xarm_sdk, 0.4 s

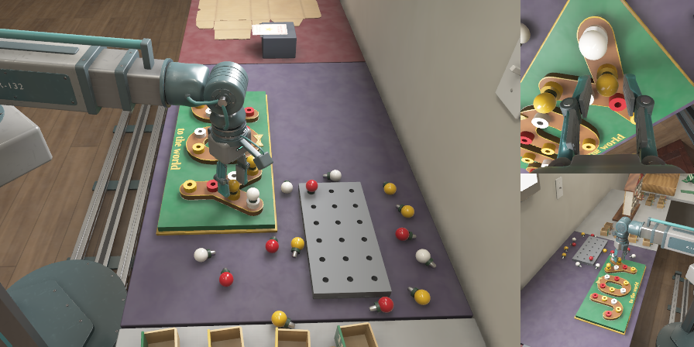R 370 -434 834, 0 0 -100, -100 3 0, 39. Base. Camera -62 -899 1457, 54 49 -69, 67 -74 0
arm.set_servo_cartesian([370.3, -433.9, 834.1, -180.0, -0.1, -91.8])
arm.set_gripper_position(341)
base.move(0.0, 0.0, 0.0)

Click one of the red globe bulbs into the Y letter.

arm.set_servo_cartesian([353.7, -447.4, 864.9, -176.4, 3.6, -96.8])
base.move(0.1, 0.1, 0.0)
